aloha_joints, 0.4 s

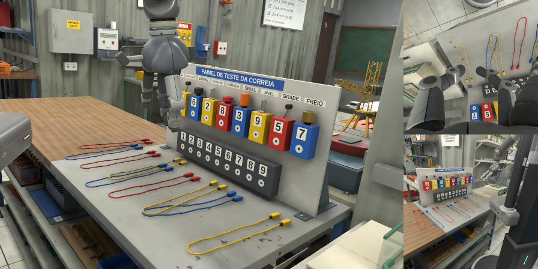R joints 76 4 77 121 -19 59 -115, 499 1 304, 14 3 -99, -21 98 0, 23, tips 0 -24 176, 30 125 157, 0 22 178, -30 125 157. Torso joints 839. Base. Camera 449 -703 467, 17 95 -27, 99 -15 9
[1.330, 0.076, 1.350, 2.106, -0.333, 1.031, -2.006, 0.15, 0.000, -0.024, 0.176, 0.030, 0.125, 0.157, 0.000, 0.022, 0.178, -0.030, 0.125, 0.157, 0.839, 0.000, 0.000, 0.000]

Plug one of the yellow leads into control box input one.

[1.322, 0.081, 1.348, 2.105, -0.341, 1.032, -1.997, 0.15, 0.000, -0.025, 0.176, 0.030, 0.125, 0.156, 0.000, 0.022, 0.178, -0.030, 0.125, 0.156, 0.839, 0.009, 0.001, 0.225]
